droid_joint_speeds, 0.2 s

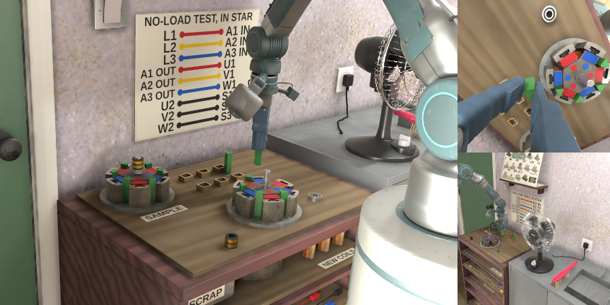R joints 22 41 99 0 40 -50, 560 -212 137, 0 0 -100, -47 88 0, 16. Torso joints 304. Camera -204 929 604, 56 -75 -34, -79 -61 6

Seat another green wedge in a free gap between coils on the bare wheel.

[0.02, -0.10, 0.20, 0.05, -0.11, -0.77, 1.00, 0.000]
